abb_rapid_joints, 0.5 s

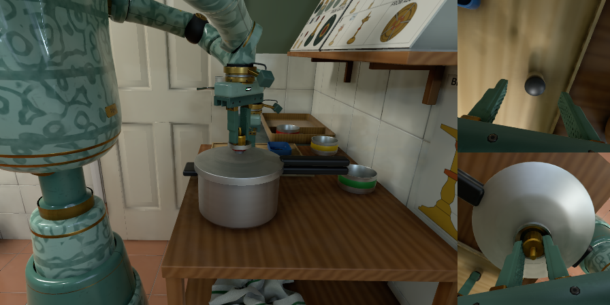R joints 88 13 -106 89 111 -88 145, 438 -27 1027, 1 -1 -100, -69 -73 0, 26. L joints 80 33 -116 76 -111 66 -151, 486 234 907, 0 0 -100, 0 -100 0, 70. Torso joints 469. Base. Camera 415 -647 1207, 0 94 -33, 100 0 1
T_ROB_R: MoveAbsJ [88.2,13.5,-105.6,88.8,111.2,-87.6,145.5], vmax, fine, tool0;
T_ROB_R: g_MoveTo 25.8;
T_ROB_L: MoveAbsJ [80.1,32.5,-116.0,76.0,-111.0,66.0,-151.2], vmax, fine, tool0;
T_ROB_L: g_MoveTo 70.0;
Set_torso [468.5];
Set_base [0.0,0.0,0.0];

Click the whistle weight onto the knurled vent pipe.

T_ROB_R: MoveAbsJ [88.2,13.6,-105.8,88.8,111.3,-87.4,146.8], vmax, fine, tool0;
T_ROB_R: g_MoveTo 0.5;
T_ROB_L: MoveAbsJ [77.0,30.7,-115.7,72.1,-110.7,63.8,-151.8], vmax, fine, tool0;
T_ROB_L: g_MoveTo 49.5;
Set_base [0.1,-0.2,0.0];
